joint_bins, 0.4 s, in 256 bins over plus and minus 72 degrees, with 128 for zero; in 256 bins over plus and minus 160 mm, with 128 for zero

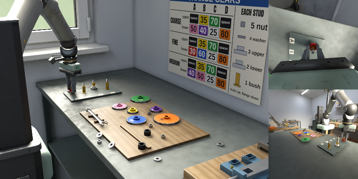R joints 37 49 0 81 0 50 35, 526 -366 41, 0 0 -100, 95 30 0, 22. Torso joints 513. Base. Camera -875 54 506, 84 -45 -32, -48 -88 -1

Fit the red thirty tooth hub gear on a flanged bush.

128 129 128 128 128 127 128 0 128 128 128 128
